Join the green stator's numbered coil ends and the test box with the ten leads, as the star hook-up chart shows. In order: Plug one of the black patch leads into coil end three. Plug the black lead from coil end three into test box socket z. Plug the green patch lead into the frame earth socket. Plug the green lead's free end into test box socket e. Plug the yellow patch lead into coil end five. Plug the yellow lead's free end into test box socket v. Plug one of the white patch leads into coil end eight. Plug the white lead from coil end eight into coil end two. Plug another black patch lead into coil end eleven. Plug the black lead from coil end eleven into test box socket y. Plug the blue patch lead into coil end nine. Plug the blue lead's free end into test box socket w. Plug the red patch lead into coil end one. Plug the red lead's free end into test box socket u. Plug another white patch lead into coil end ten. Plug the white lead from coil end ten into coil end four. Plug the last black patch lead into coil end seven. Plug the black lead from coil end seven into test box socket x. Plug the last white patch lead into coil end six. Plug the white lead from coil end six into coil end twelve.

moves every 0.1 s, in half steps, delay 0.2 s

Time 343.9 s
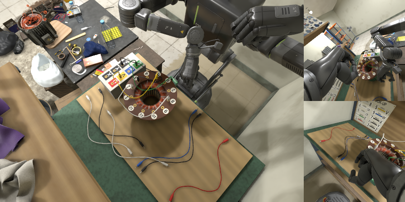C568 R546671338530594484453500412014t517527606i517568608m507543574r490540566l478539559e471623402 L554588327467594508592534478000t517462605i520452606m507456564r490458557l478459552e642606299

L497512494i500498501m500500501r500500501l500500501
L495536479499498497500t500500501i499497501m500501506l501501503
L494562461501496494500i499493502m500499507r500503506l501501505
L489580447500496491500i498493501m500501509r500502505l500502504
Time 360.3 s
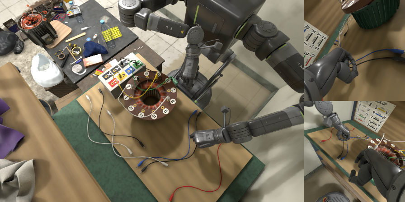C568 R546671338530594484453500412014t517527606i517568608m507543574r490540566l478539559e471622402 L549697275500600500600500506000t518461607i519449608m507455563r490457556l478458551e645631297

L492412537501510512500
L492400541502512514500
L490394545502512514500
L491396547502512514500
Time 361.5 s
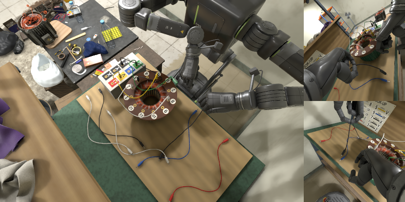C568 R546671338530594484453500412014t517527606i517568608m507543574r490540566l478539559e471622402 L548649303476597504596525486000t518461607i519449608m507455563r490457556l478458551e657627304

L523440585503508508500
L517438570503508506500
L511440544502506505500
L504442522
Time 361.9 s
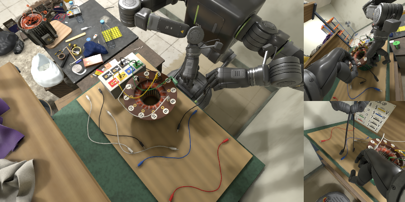C568 R546671338530594484453500412014t517527606i517568608m507543574r490540566l478539559e471622402 L554634323468594507592533480000t518461607i519449608m507455563r490457556l478458551e661627307

L501448507
L498456504
L497464501
L499468502
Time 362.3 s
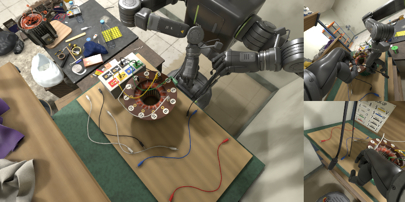C568 R546671338530594484453500412014t517527606i517568608m507543574r490540566l478539559e471622402 L555623327466594508591535478000t518461607i519449608m507455563r490457556l478458551e658625305

L499470502
L498470504e490486497
L498470504e492486498
L499466502e490482497
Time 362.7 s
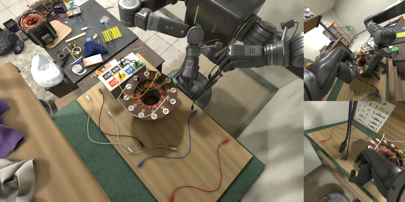C568 R546671338530594484453500412014t517527606i517568608m507543574r490540566l478539559e471622402 L555617327466594508591535478000t518461607i519449608m507455563r490457556l478458551e655623303

L499454502
L497434501
L499418502
L498410504
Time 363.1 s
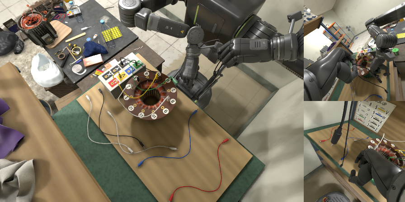C568 R546671338530594484453500412014t517527606i517568608m507543574r490540566l478539559e471622402 L555611327466594508591535478000t518461607i519449608m507455563r490457556l478458551e653620302

L498414504
L498430504
L499458502
L501482503
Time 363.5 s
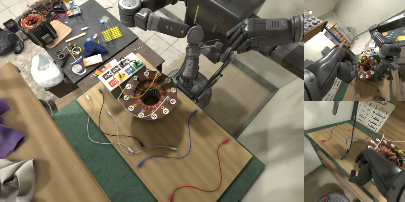C568 R546671338530594484453500412014t517527606i517568608m507543574r490540566l478539559e471622402 L555594327466594508591535478000t518461607i519449608m507455563r490457556l478458551e645611299

hold
hold
hold
hold
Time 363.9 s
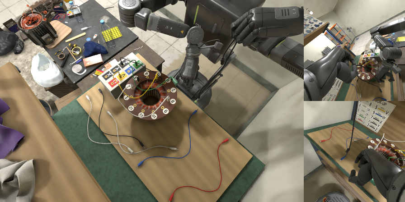C568 R546671338530594484453500412014t517527606i517568608m507543574r490540566l478539559e471622402 L555589327466594508591535478000t518461607i519449608m507455563r490457556l478458551e642608299

hold
hold
hold
hold
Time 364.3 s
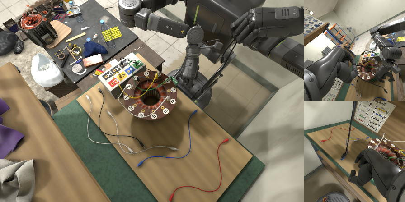C568 R546671338530594484453500412014t517527606i517568608m507543574r490540566l478539559e471622402 L555589327466594508591535478000t518461607i519449608m507455563r490457556l478458551e642608299

hold
hold
hold
hold
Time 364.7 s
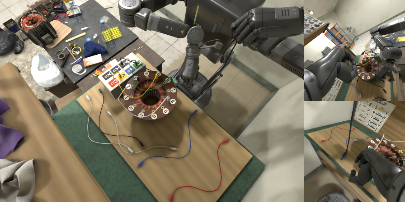C568 R546671338530594484453500412014t517527606i517568608m507543574r490540566l478539559e471622402 L555589327466594508591535478000t518461607i519449608m507455563r490457556l478458551e642608299

hold
hold
hold
hold
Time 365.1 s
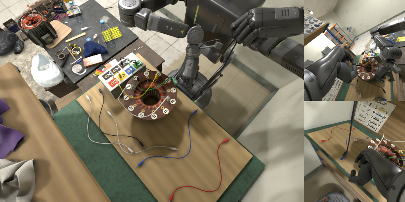C568 R546671338530594484453500412014t517527606i517568608m507543574r490540566l478539559e471622402 L555589327466594508591535478000t518461607i519449608m507455563r490457556l478458551e642608299

hold
hold
hold
hold
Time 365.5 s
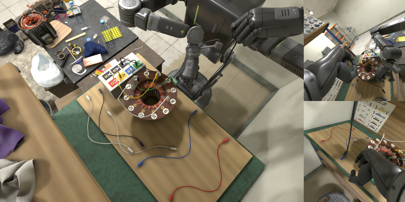C568 R546671338530594484453500412014t517527606i517568608m507543574r490540566l478539559e471622402 L555589327466594508591535478000t518461607i519449608m507455563r490457556l478458551e642608299

hold
hold
hold
R498500483491506495500
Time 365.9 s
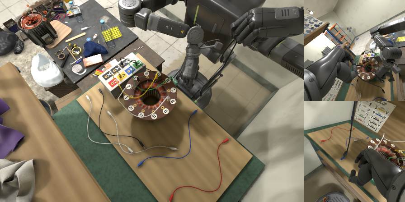C568 R546671338530594484453500412014t517527606i517568608m507543574r490540566l478539559e471622402 L555589327466594508591535478000t518461607i519449608m507455563r490457556l478458551e642608299

R495504466483510489500
R495506457480512487500
R495504461481512488500
R499502477
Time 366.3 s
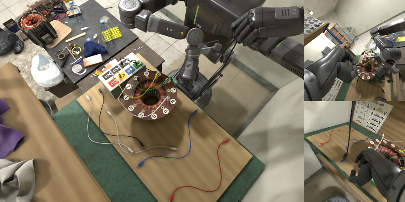C568 R546672333533591476449496414014t517527606i517568608m507543574r490540566l478539559e471627402 L555589327466594508591535478000t518461607i519449608m507455563r490457556l478458551e642608299

R499500493
hold
hold
R498498504498500499500
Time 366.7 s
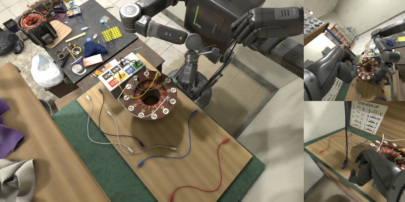C568 R545672328536588469445493417014t517527606i517568608m507543574r490540566l478539559e472629401 L555589327466594508591535478000t518461607i519449608m507455563r490457556l478458551e642608299

R500498500
R512494486500500500500
R525488470i500499500e528488467
R530486468t500501500e535486464
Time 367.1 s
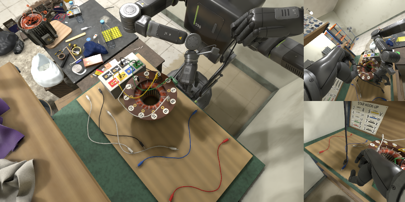C568 R545672328536588468445492417014t517527606i517568608m507543574r490540566l478539559e472630400 L555589327466594508591535478000t518461607i519449608m507455563r490457556l478458551e642608299

R527490478
R516492490 L498498504
hold
hold
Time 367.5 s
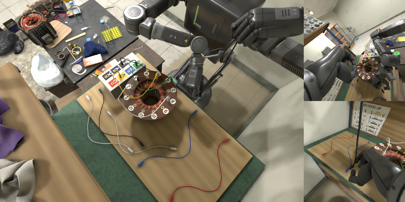C568 R551670322536588469445493417013t517527606i517567608m507543574r490540566l478539559e477628395 L555589327466594508591535478000t518461607i519449608m507455563r490457556l478458551e642608299

hold
hold
hold
R502500501t500501500i500498500
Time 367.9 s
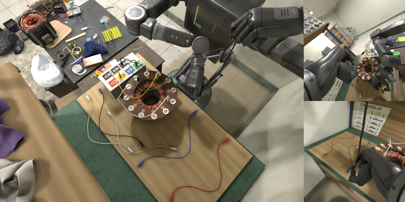C568 R551670322536588469445493417013t517527606i517567608m507543574r490540566l478539559e477628395 L555589327466594508591535478000t518461607i519449608m507455563r490457556l478458551e642608299

R500500500t501504499i501495498m500500499r500500498l501500499
Rt500504500i500495500m500500501r501500500l501500500
Rt500504500i500495500r500500501
Ri500496501r500500501l500500501
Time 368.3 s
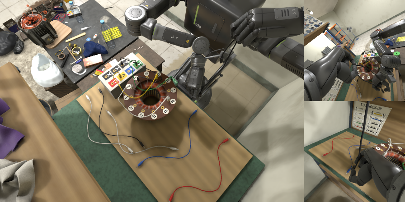C568 R552670322536588469445493417011t517529606i518565607m507543574r490540566l479539559e478628395 L555589327466594508591535478000t518461607i519449608m507455563r490457556l478458551e642608299

Rt500502500i501495500
Rt500502500i501495500
Rt500503500i500495500
Rt500503500i500495500
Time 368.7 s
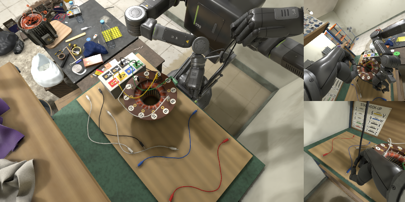C568 R552670322536588469445493417003t517533606i518559608m507543574r490540566l479539560e478628395 L555589327466594508591535478000t518461607i519449608m507455563r490457556l478458551e642608299

Rt500502498i500497498m500500499
Rt501508495i502491494m500500497r500500497l500500498
Rt502515491i503486490
Rt502516490i503485489m500500497r500500497l501500497
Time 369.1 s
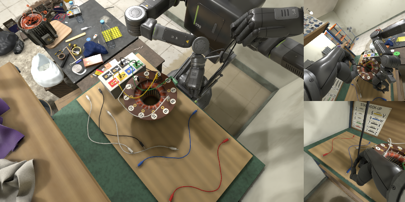C568 R552670322536588469445493417001t517534607i518556608m507543574r490540566l479539560e478628395 L555589327466594508591535478000t518461607i519449608m507455563r490457556l478458551e642608299

Rt502518490i504483489m500500497r500500497
Rm500500497r500500497l501501497
Rm500500497r500500497
Ri504483488m500500497r500500497l500500498
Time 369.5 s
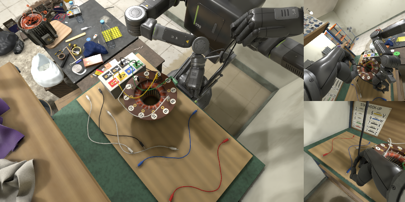C568 R552670322536588469445493417001t518534607i519556609m507543570r490540562l479539557e478628395 L555589327466594508591535478000t518461607i519449608m507455563r490457556l478458551e642608299

Rt502518489m500500497r500500497l500500498
R499494502 L497498501500498500500
R496470500502500501500m500500497r500501498l500501498 L485504490503492499500
R489442499503500504500 L473510479505486498500
